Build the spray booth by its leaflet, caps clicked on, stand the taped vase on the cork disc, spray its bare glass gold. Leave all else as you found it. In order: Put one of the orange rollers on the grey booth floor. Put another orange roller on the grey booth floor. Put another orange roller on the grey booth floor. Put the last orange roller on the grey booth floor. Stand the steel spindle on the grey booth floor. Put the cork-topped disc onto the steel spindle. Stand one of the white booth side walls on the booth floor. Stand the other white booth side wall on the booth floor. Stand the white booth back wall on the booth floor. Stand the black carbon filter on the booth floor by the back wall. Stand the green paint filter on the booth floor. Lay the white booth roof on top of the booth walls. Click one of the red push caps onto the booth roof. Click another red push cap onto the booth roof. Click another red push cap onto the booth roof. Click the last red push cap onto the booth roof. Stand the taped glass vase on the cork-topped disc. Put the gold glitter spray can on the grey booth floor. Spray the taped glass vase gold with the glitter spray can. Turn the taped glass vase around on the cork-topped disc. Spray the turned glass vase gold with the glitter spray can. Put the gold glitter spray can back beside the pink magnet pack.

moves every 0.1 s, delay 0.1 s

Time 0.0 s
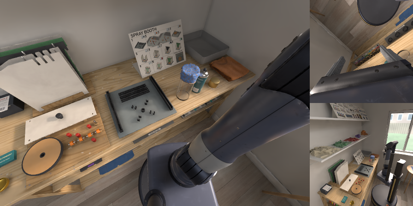C556 R614614332500600501400501491110e553526281 E496556

hold
R500498500
R500492500e500492500
R500485500e500484500
R500479500e500480500
R499475499e499479499
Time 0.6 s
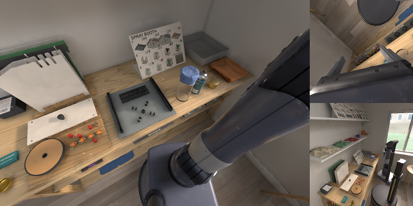C556 R614614332500600500400500491110e553526281 E496556

R500474499e499478499
R500477500e500479500
R500480500e500480500
R500481500e500480500
R500480500e500480500
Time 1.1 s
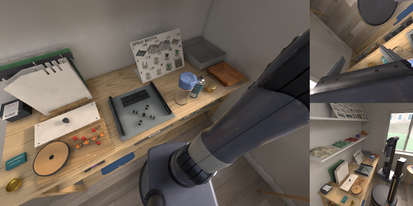C556 R614613332500600501400501491110e552527281 E496556

R499480500e500480500
R499480500e500480500
R500480500e500480500
R500484500e501480501
R500490499e502484501
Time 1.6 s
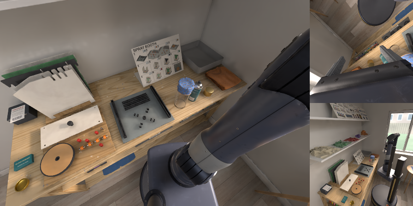C556 R614613332500600501400501491110e553526281 E496556

hold
R500499500
hold
hold
hold
E506500
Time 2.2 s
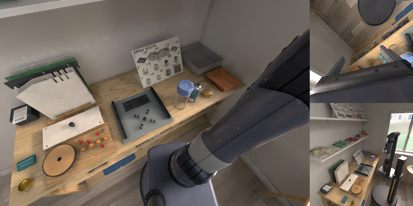C556 R614614332500600501400500491110e553526281 E496556

E527498
E557496
E584494
E593493
E580494
